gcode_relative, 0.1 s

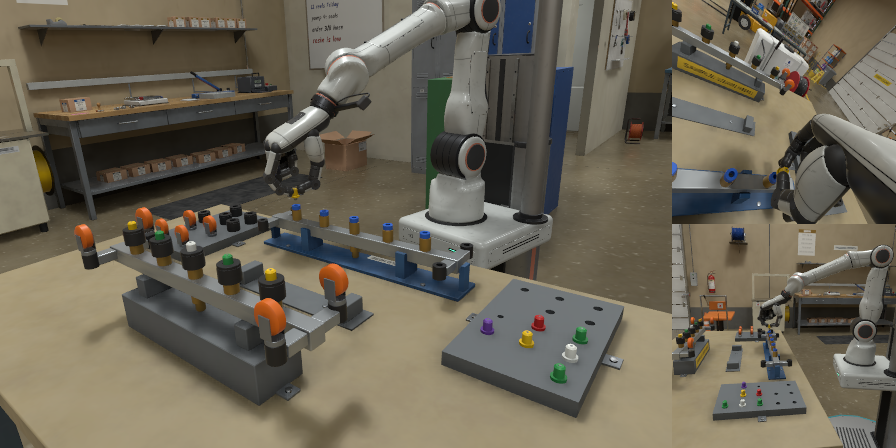R 564 -40 120, 6 -2 -100, 97 -22 6, 0, tips 24 50 154, 26 79 156, 10 64 89, -15 60 80, -31 59 73. Base. Camera 1085 815 402, -56 -76 -33, -79 61 -5

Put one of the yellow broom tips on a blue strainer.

G91 G1 X0.2 Y-0.3 Z-3.3 A0.3 B0.0 C0.0 S0.0
